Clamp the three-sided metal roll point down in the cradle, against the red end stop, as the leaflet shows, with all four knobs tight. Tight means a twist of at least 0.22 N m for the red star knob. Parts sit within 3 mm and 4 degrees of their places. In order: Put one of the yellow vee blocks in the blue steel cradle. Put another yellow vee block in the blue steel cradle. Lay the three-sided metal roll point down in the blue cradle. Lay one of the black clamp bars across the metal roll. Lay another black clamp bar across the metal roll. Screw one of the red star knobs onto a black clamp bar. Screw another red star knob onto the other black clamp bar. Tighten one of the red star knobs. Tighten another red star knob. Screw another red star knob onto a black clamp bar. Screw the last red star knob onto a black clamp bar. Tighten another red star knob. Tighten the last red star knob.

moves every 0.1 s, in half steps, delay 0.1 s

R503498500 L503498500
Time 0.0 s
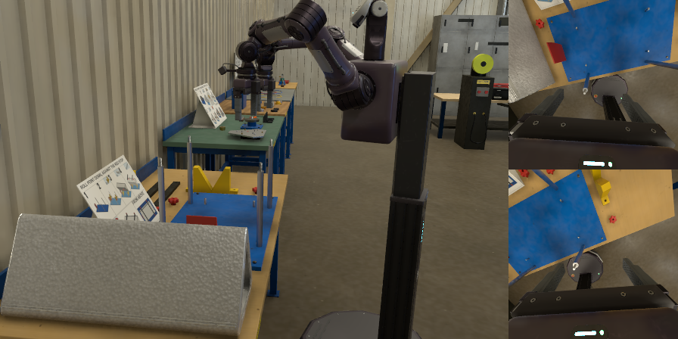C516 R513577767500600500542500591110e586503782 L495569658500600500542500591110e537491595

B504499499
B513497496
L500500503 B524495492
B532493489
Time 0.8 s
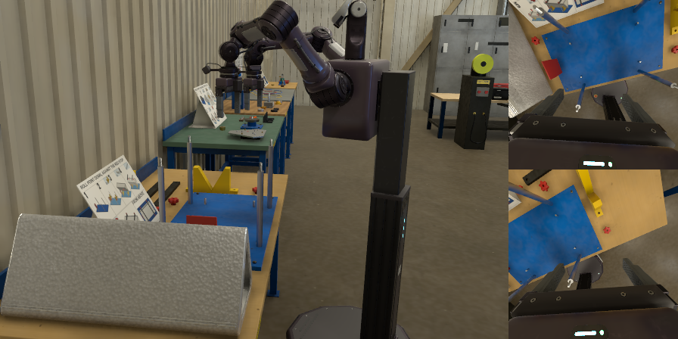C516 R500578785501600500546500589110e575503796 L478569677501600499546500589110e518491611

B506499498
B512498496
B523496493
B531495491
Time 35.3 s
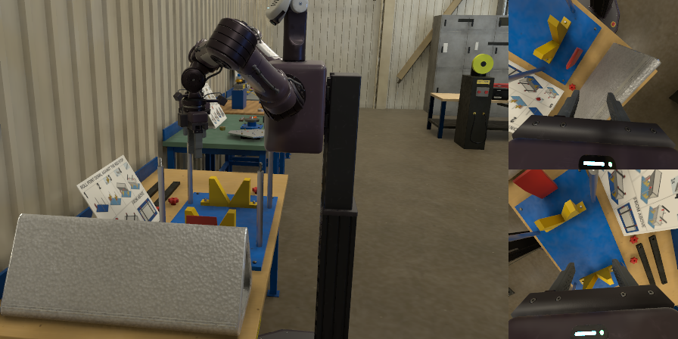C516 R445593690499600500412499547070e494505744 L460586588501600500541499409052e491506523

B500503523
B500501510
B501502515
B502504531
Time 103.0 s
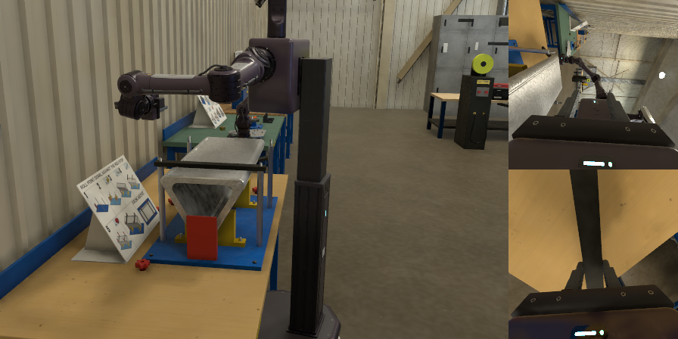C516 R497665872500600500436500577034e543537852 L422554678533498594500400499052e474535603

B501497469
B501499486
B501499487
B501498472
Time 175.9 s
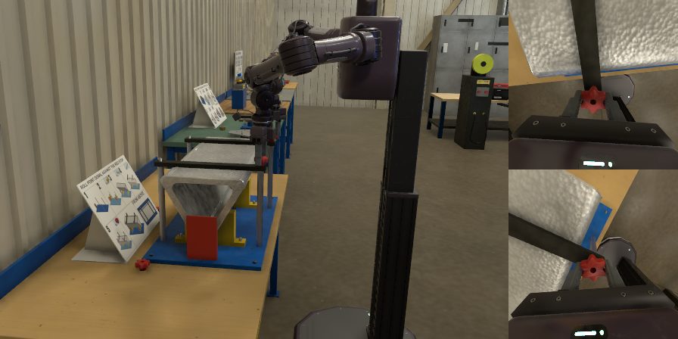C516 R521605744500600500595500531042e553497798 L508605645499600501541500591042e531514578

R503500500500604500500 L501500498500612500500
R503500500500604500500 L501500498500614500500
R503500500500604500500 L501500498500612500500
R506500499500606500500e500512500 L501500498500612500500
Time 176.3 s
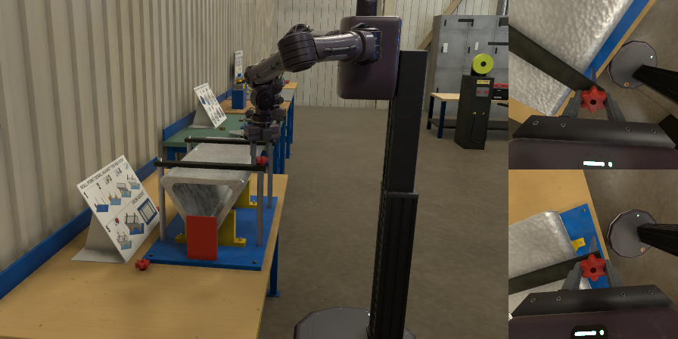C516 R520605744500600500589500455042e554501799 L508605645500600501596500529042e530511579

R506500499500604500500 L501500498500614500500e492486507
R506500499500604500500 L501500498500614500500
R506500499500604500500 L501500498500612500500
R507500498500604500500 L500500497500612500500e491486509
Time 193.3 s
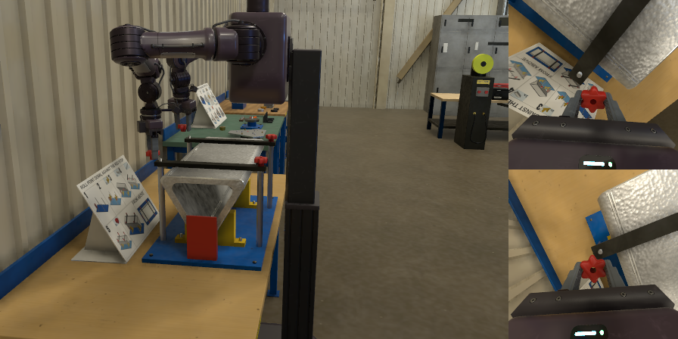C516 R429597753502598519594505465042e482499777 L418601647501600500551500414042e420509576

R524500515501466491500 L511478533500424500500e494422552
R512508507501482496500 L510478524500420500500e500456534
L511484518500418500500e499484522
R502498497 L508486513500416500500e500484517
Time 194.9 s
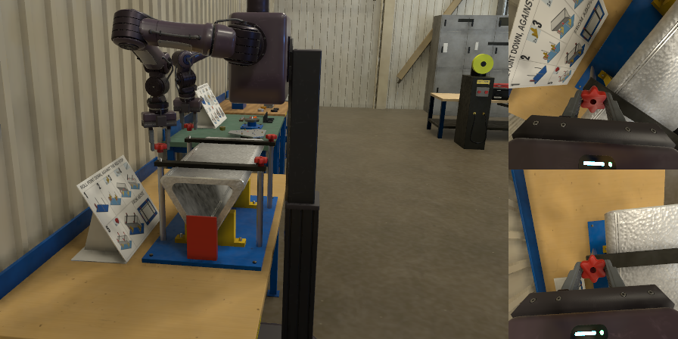C516 R434598756502598520599500487042e489500778 L421598656500600500592499538042e418499588

hold
R501498496
R502498494 L501498496
hold
hold
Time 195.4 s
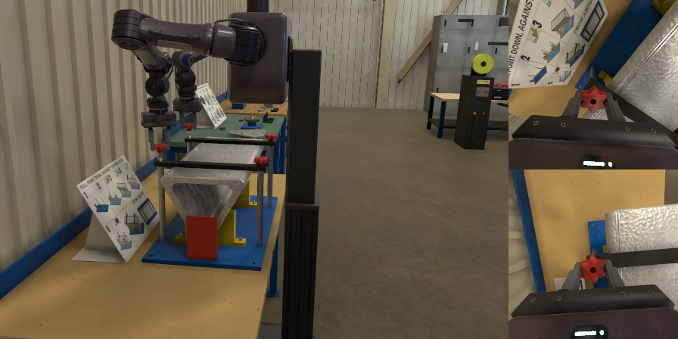C516 R434598756502598520599500487042e488500778 L421598656500600500592499538042e418499588

R501498498
hold
L502500497
R502498497 L502502497
R502502497 L504504495
R502504497 L504504495
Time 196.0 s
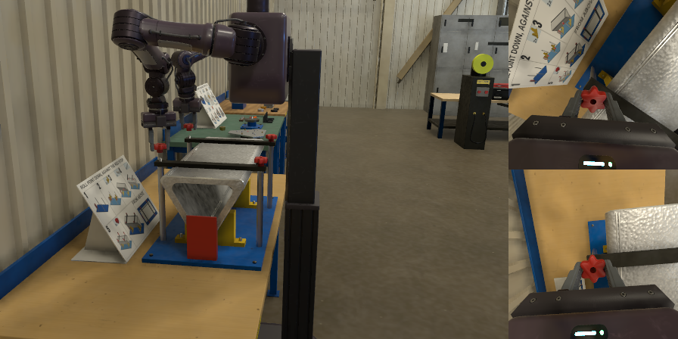C516 R433598756502598520599500487042e488500778 L421598656500600500592499538042e418499588

R502506497 L502506497
R504508495 L502508497
R504508495501500498500 L502510497
R502506497 L502510497
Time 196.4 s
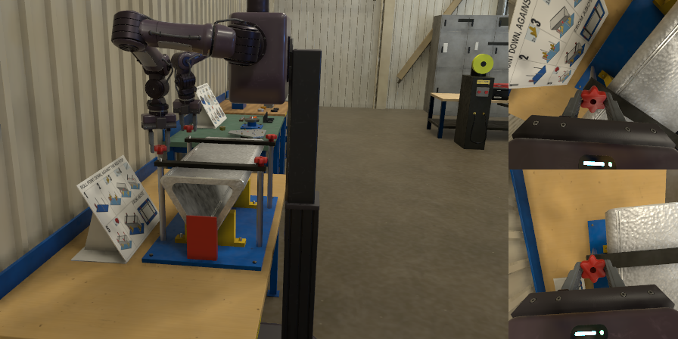C516 R434600756503598520599500487042e487500778 L421600656501600500592499538042e418500588

R502506497 L502508497
R504508498 L504508498
R503508500 L504508498499498502500
R501508498 L502508497
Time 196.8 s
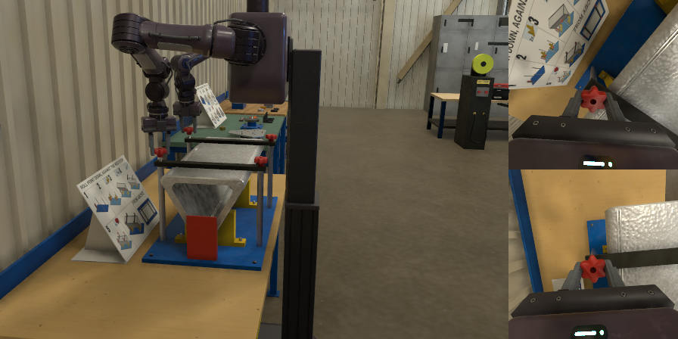C516 R434602756503598521599499487042e486501778 L421602656500600500592499538042e418501589

R501508498 L502508497
R502506497 L502508497e499502504
R502506497 L502506497e499498504
R501504498 L502504497
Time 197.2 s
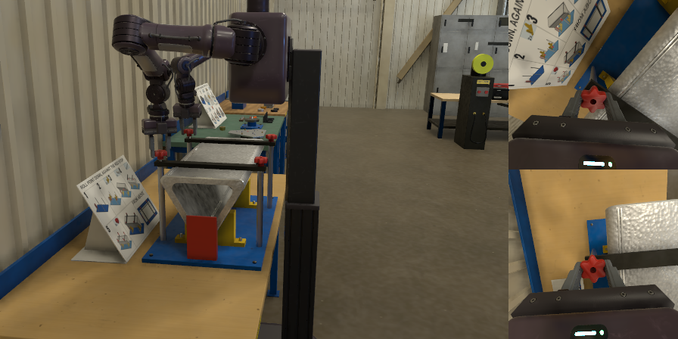C516 R434604756503598521599499487042e485501778 L421604656500600500592500539042e418502590

hold
hold
R501498498500500500500
hold
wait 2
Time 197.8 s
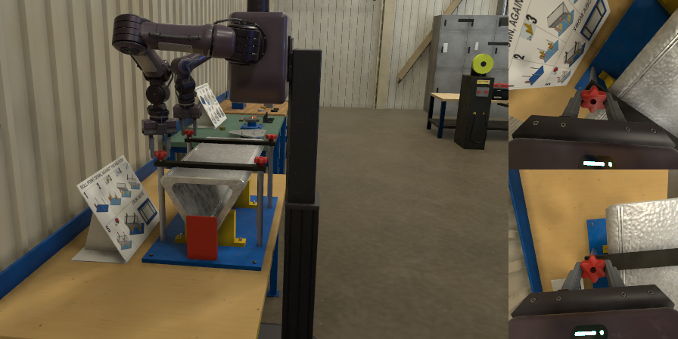C516 R434604755503598520599499487042e485501778 L421604656500600500592500539042e418502590

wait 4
R501498498500500500514
R501498498500500500508
hold
hold
hold
R502498497
hold
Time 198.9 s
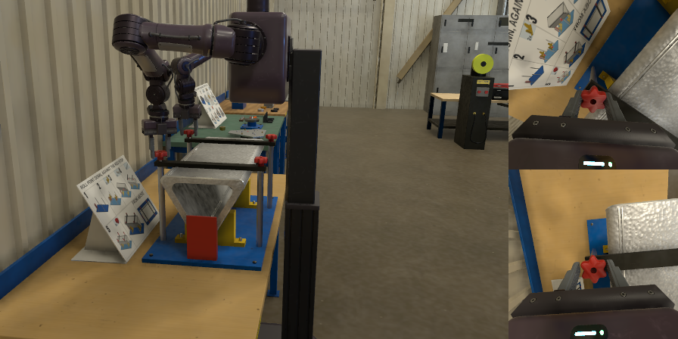C516 R434604756503598520599499487050e485501778 L421604656500600500592500539042e418502590

R502500497494500501500
R502500497489498502500
R502498497480500503500
R501496496475500504500e542518511
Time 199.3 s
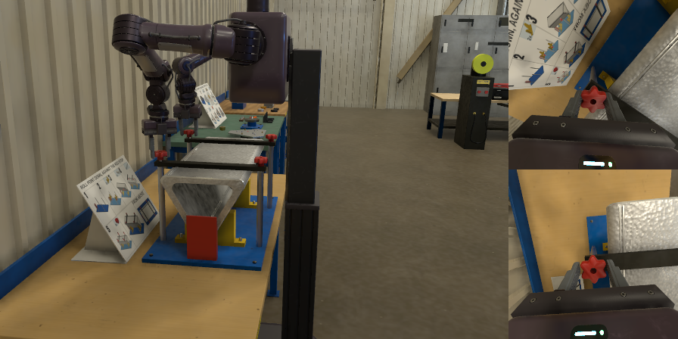C516 R434604755502599514599499488050e487502778 L421604656500600500592500539042e418502590

R502496497480500503500
R502496497486500502460
R501496496493500502460
R501498496499500502460
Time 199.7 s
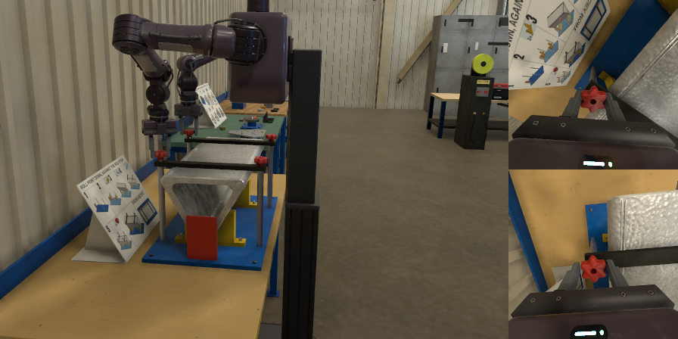C516 R433604755500600500599500488050e496504780 L421604656500600500592500539042e418502590

R502498497
R501498498500500500460
R501498498500500500490
R501498498500502500490
R501498498500500500490
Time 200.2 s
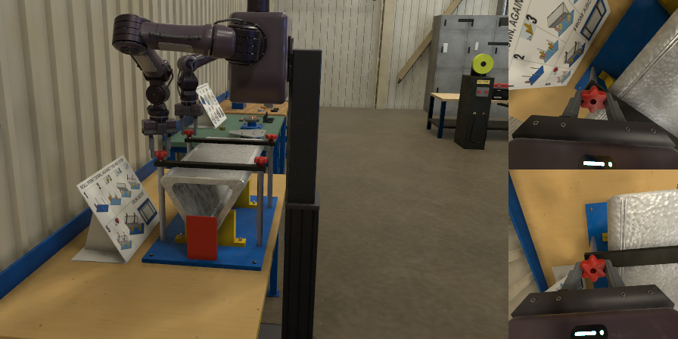C516 R434604755500600500599500488042e496505780 L421604656500600500592500539042e418502590

R501498498500500500500
hold
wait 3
R501498498500548500500 L502502497500544500500
R501498498500596500500 L502504497500588500500
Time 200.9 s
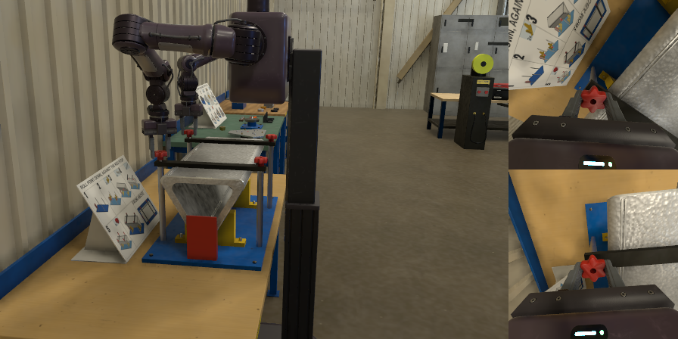C516 R434604755500600500599500483042e496505780 L421604656500600500594500535042e418502590

R501498498500614500500 L502504497500604500500e502470514
R501498498500614500500 L502504497500604500500
R501498498500612500500 L502504497500604500500
R501498498500614500500e493496500 L502504497500604500500e504472518
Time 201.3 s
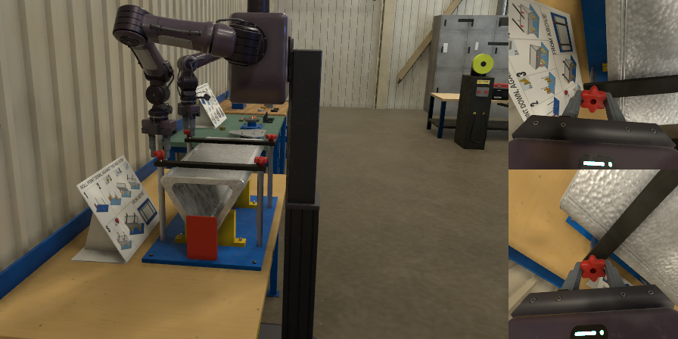C516 R434604755500600500542500409042e496506780 L421604656500600500587500451042e419495593

R501498498500614500500 L502504497500604500500
R501498498500614500500 L502504497500604500500
R501498498500614500500 L502504497500604500500e507472525
R501498498500614500500 L502504497500606500500
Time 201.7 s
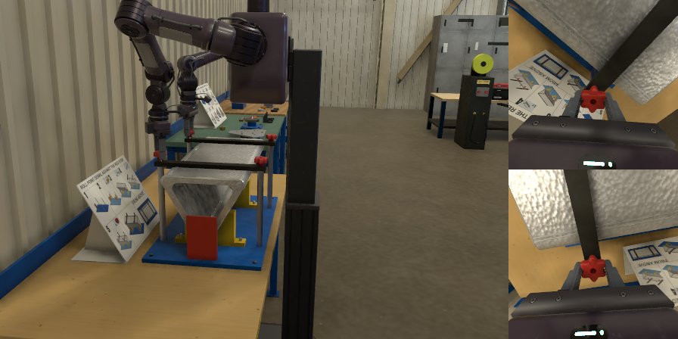C516 R434604755500600500468500405042e496506780 L421604656500600500537500407042e419490596

R501498498500614500500 L502504497500606500500
R501498498500614500500 L502504497500604500500e512474528
R501498498500614500500 L502504497500604500500
R501498498500612500500 L502504497500604500500e505490516
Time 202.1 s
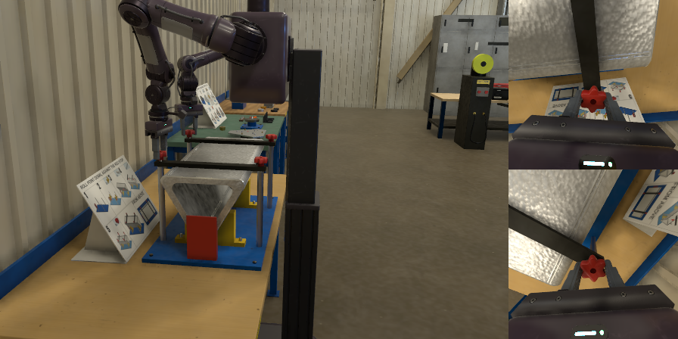C516 R434604755500600500407500463042e497507780 L421604656500600500460500409042e422483601

R501498498500612500500 L502504497500604500500e498506503
R501498498500614500500 L502504497500604500500e498508503
R501498498500614500500 L502504497500604500500e499504504
R501498498500614500500 L502504497500606500500e499504504
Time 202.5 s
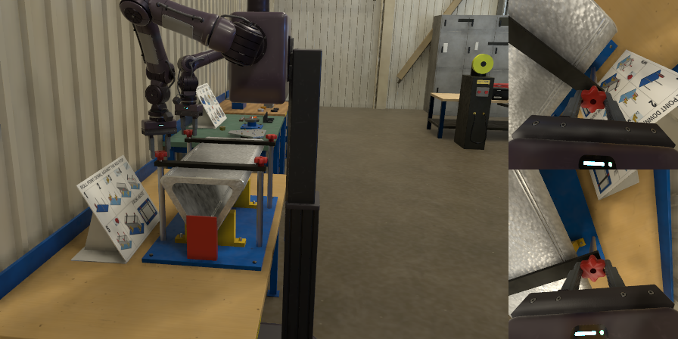C516 R434604755500600500412500547042e497507780 L421604656500600500407500464042e422481602

R501498498500614500500 L502504497500606500500e498508503
R501498498500614500500 L502504497500604500500e498508503
R501498498500614500500 L502504497500604500500e499504504
R501498498500614500500 L502504497500604500500e499504504
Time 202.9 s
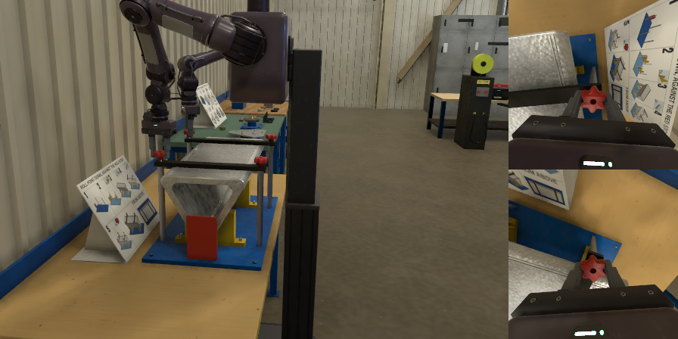C516 R434604755500600500479500598042e497508780 L421604656500600500409500541042e422482602

R500498497500614500500 L502504497500604500500e501498508
R500498497500606500517 L502504497500598500517
R501498498500564500500 L502504497500560500500
R501498498500522500500 L502504497500522500500
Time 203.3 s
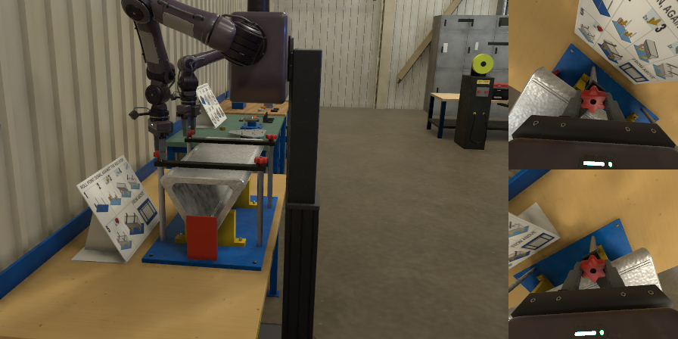C516 R434604755500600500555500584042e497508780 L421604656500600500458500591042e423480604

hold
L502500497
hold
hold
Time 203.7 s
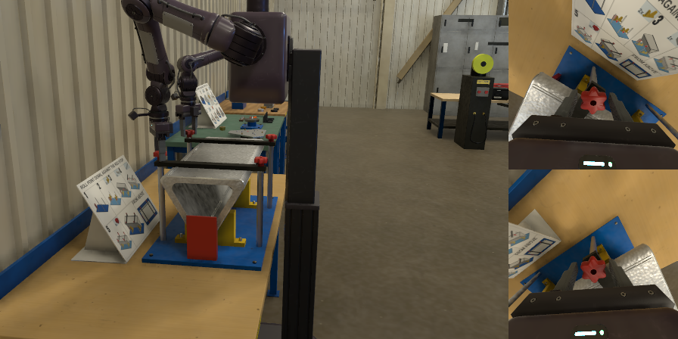C516 R433604755500600500558500581059e497508780 L421605656500600500462500593059e423479605

hold
hold
hold
R501498498500452500500 L501500498500452500500
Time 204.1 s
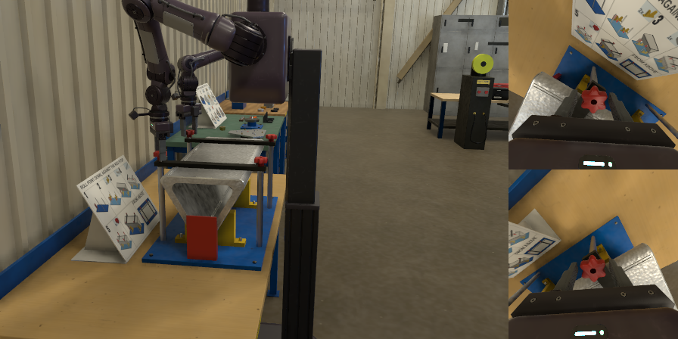C516 R434604755500600500558500581059e497508780 L421605656500600500462500593059e424479605

R502498497500404500500 L501500498500404500500
R502498497500388500500e492494501 L502500497500388500500
R502498497502386501500 L502498497500386500500
R502498497502386501500 L502498497499386502500
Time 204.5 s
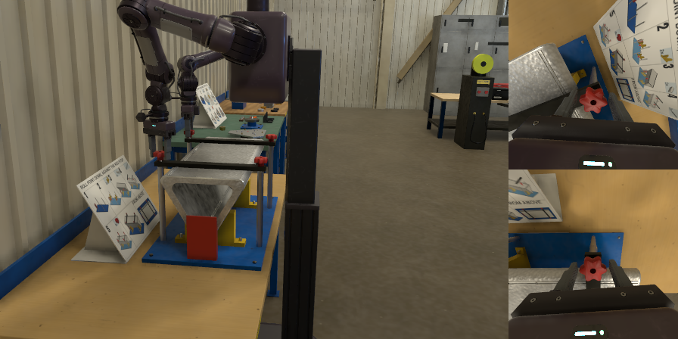C516 R434604755500600500494500600059e497508780 L421605656501600500412501548059e421484600

R502500497500386500500 L502500497499386502500
R501498498500386500500 L503500500502386501500
R501498498500386500500e491494499 L503500500502386501500e495532484
R502498497500386500500 L502500497500386500500
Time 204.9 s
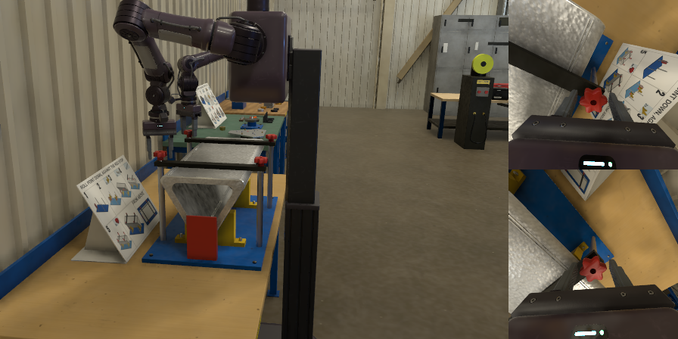C516 R434604755500600500419500559059e497508780 L421605656500600500407500463059e419492595

R502496497500386500500 L502498497500386500500
R504498498500386500500 L502498497500386500500
R501498498500386500500 L502500497500386500500e497530490
R501498498502386501500 L502500497500388500500
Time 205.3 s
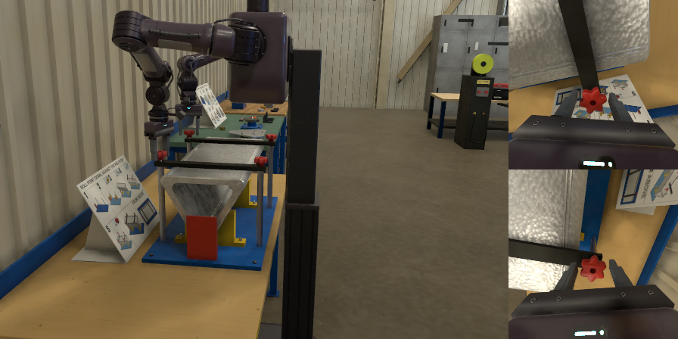C516 R434604755500600499403500476059e497507780 L421605656500600500469500405059e418500591

R502498497500386503500 L501500498500388500500
R504500498500386500500 L501500498500386500500
R501498498500386500500 L501498498500386500500e498526496
R502498497500386500500e491494499 L502498497500386500500e499514502
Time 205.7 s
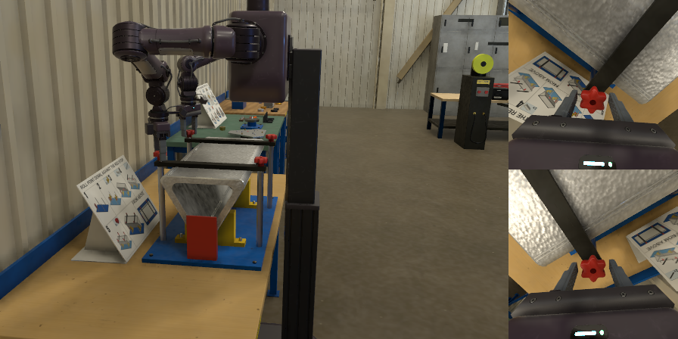C516 R434604755500600500456500410059e497506780 L421605656500600500552500415059e418507588

R504498498500386500500 L502498497500386500500e498502503
R501498498500386500500e491490499 L504498498500386500500e498504506
R504500498500386500500 L504500498500386500500e499502504
R500496497500386500500 L501498498500386500500e500504500
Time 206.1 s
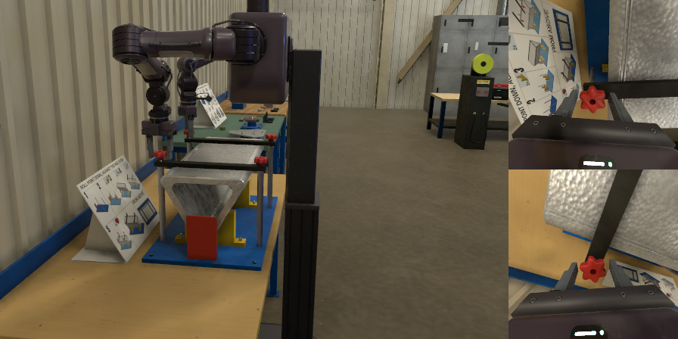C516 R434604755500600500540500409059e496506780 L421605656500600500599500485059e418508587

R502498497500386500500 L502500497500386500500e499500504
R501498498500386500500 L502500497500386500500e499500504
R504498498500394500460 L501498498500394500460
R504498498500434500460 L503498500500434500460
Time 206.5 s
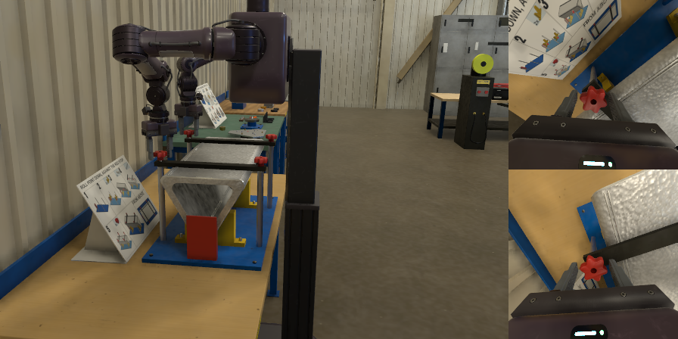C516 R434604755501600500596500471059e496505780 L421605656500600500576500565059e418508587

R501496498500478500460 L502500497500478500460
R501498498
hold
R502498497500500500460 L502498497500500500460
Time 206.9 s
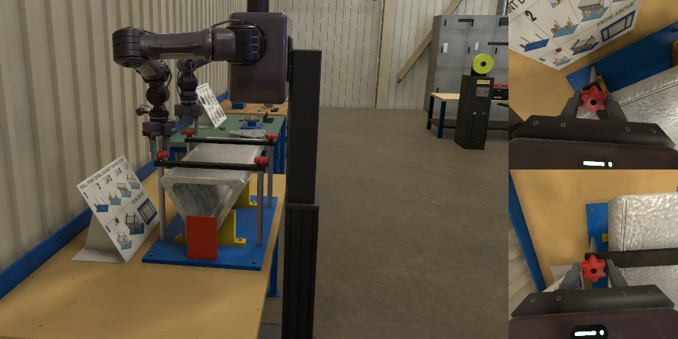C516 R434604755501600500600499490043e496505780 L421605656500600500562500579043e418510587

R501498498500500500490 L502498497500500500490
R501498498500500500490 L502498497500500500490
R501498498502500501490 L502498497500500500490
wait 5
R502498497500550500500 L502498497500548500500
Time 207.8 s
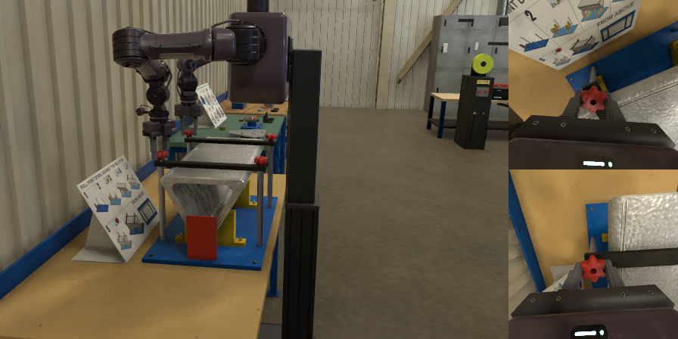C516 R434604755501600500600499490042e496505780 L421605656500600500562500579042e418510587

R502498497500598500500 L502498497500596500500e499474512
R502498497502612501500 L502498497500612500500
R501498498502614501500 L502498497500612500500
R501498498500614500500 L502498497500612500500e499470514
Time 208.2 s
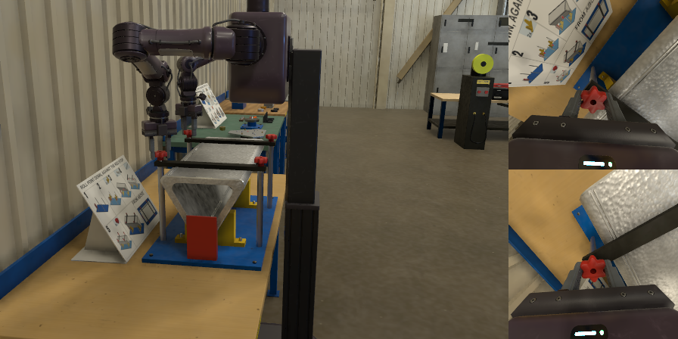C516 R434604755501600500578499437042e496506780 L421605656500600500595500533042e418506588

R501498498502614501500 L504498498500614500500
R501498498502614501500 L504498498500614500500e501468518
R501498498500614500500 L504498498500612500500
R501498498500614500500 L504498498500612500500
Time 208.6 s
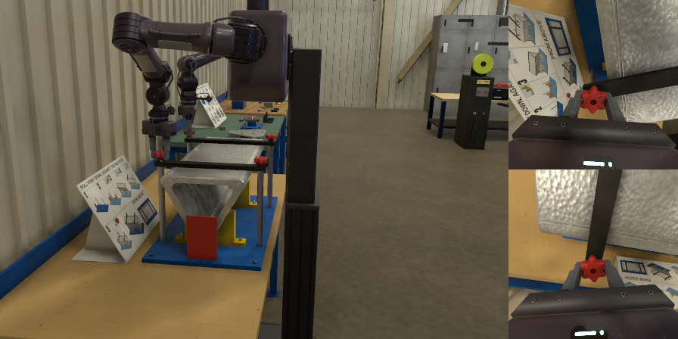C516 R434604755500600499502499400042e497506780 L421605656500600500586500449042e418500591

R501498498501614498500 L504498498500614500500e505468521
R501498498501614498500e491498499 L504498498500614500500
R501498498500614500500 L505498496500612500500
R501498498501614498500 L505498496500612500500
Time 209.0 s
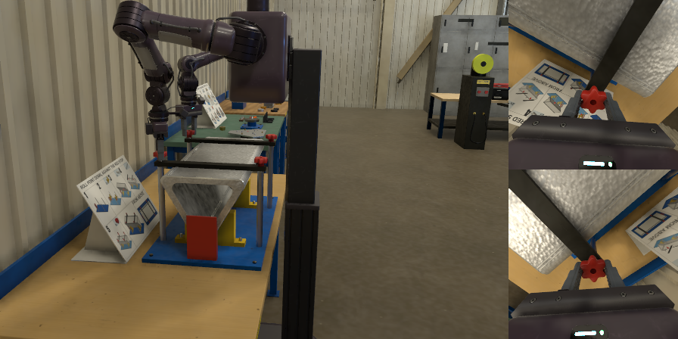C516 R434604755500600499425499434042e497507780 L421605656500600500518500402042e419493595

R501498498501614498500 L505498496500614500500e512466528
R501498498500616500500e491498499 L505498496500614500500e509480519
R501498498500616500500 L505498496500612500500e513468529
R501498498501614498500 L504498495500612500500e511472525
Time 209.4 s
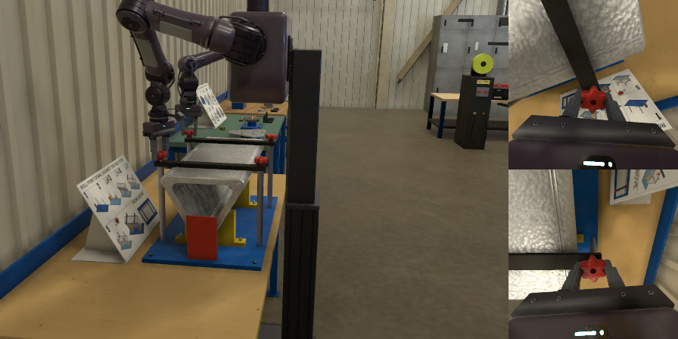C516 R434604755499600500401499515042e498507780 L421605656500600500437500422042e420486599

R501498498500614500500 L504498495500614500500e507486515
R501498498500614500500 L504498495500614500500e502496507
R501498498500614500500 L504498495500614500500e499504502
R501498498500614500500 L504498495500614500500e499504502
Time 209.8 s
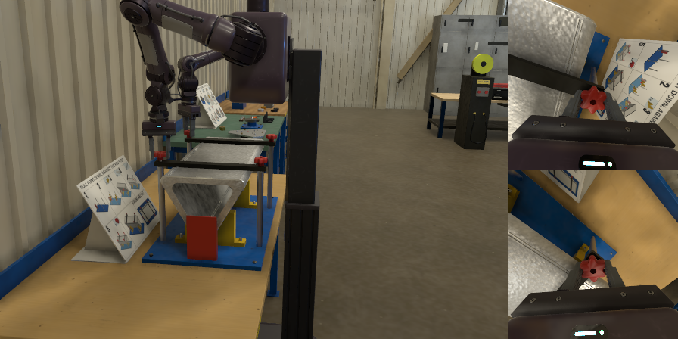C516 R434604755499600500458499591042e497507780 L421605656500600500400500508042e422482602

R501498498500614500500 L504498495500612500500e499504502
R501498498500614500500 L504498495500612500500e500502503
R502498497500608500517 L501498496500606500517e500500503
R502498497500566500500 L501498496500564500500
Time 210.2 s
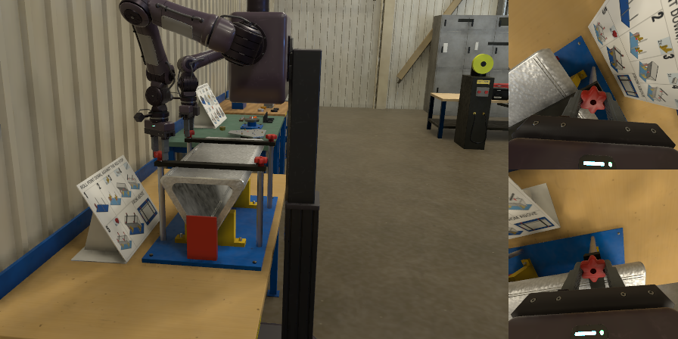C516 R434604755500600501532499595042e497507780 L421605656500600500433500574042e422482603

R502498497500522500500 L501498496500522500500
hold
hold
hold
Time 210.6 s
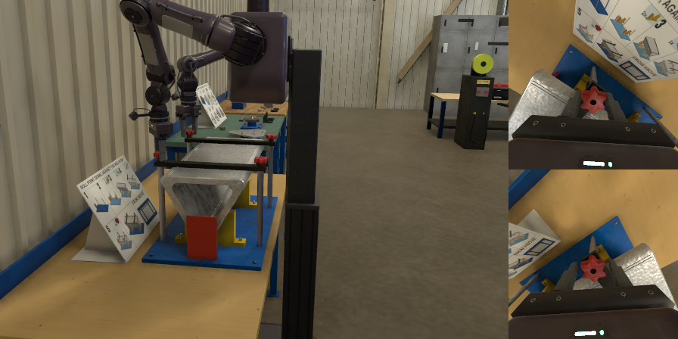C516 R434604755500600501558499581059e497508780 L421605656500600500457500591052e422482603

hold
hold
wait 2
R503498500 L504500498
hold
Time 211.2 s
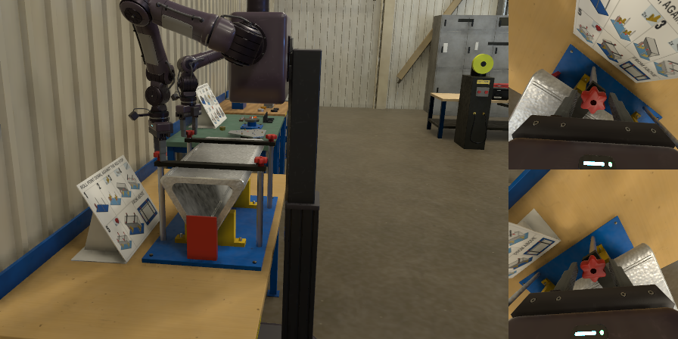C516 R434605755500600501558500581059e497508780 L421605656500600500457500590059e422482603

hold
hold
R502498497500452500500 L501498498500462500500
R502498497500404500500 L501498498500422500500
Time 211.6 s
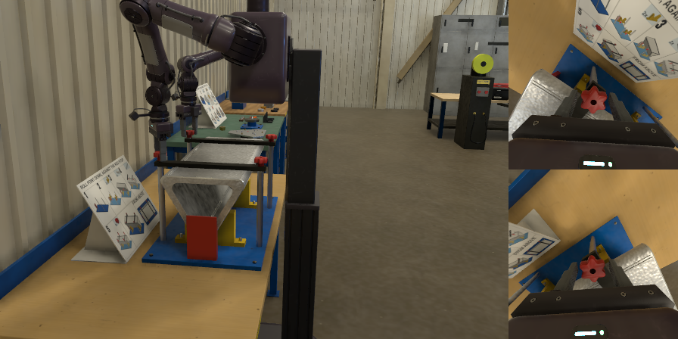C516 R434604755500600500545500589059e497508780 L421605656500600500447500585059e422483602

R502498497500388500500 L502498497500410500500
R502498497500386500500 L502500497499410502500
R502498497500386500500 L501500498499410502500
R503498500500386500500 L503498500502408501500
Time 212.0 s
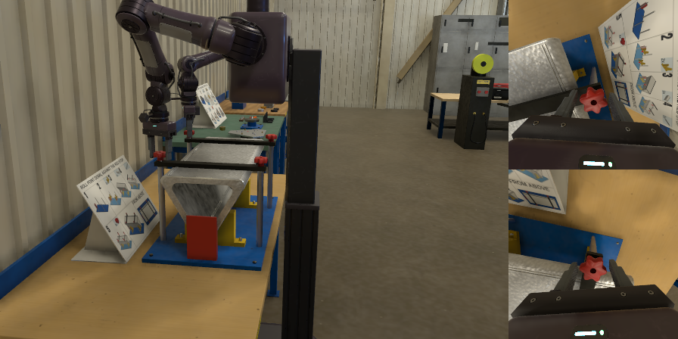C516 R434604755500600500472500596059e497508780 L421605656500600499408501539059e420487599

R503498500500386500500e492494501 L501498498502408501500
R502498497500386500500 L502500497500410500500
R501498496500386500500 L502500497500410500500
R502498497500386500500 L502500497500410500500
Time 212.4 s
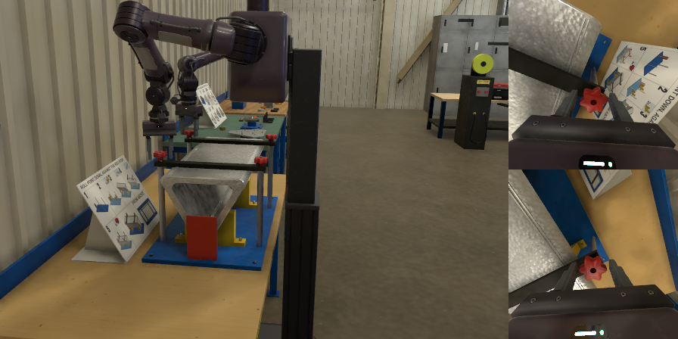C516 R434605755500600500405500530059e497507780 L421605656500600500407500462059e418495593

R504498498500386500500 L501498498500410500500
R504498498500386500500e493494500 L504498498500410500500e499522494
R501498498499386502500 L502498497499408502500
R501496498499386502500 L502500497500408500500
